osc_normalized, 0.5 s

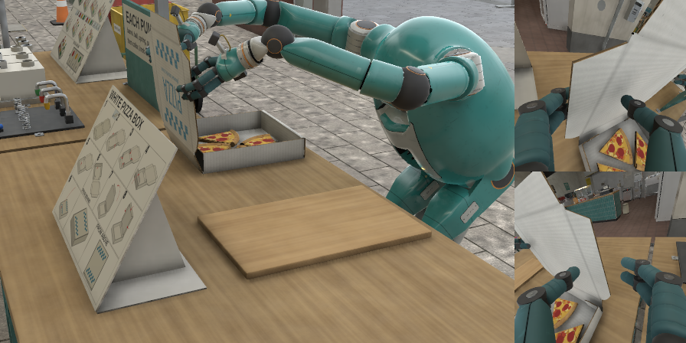R 757 -194 228, 78 55 -30, 51 -84 -21, 59, tips 0 -39 145, 12 38 146, -12 37 146. L 787 129 230, 69 -57 -45, -48 -82 30, 59, tips 0 39 146, 12 -37 147, -12 -37 146. Base. Camera 1270 1653 647, -37 -85 -37, -92 39 0

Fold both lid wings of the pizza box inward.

[0.167, 0.117, 0.006, -0.003, -0.006, -0.027, 0.06, 0.000, 0.000, 0.000, 0.000, 0.000, 0.000, 0.000, 0.000, 0.000, -0.003, 0.005, -0.013, 0.032, -0.134, 0.069, 0.06, 0.000, 0.000, 0.000, 0.000, 0.000, 0.000, 0.000, 0.000, 0.000, 0.000, 0.000, 0.000]
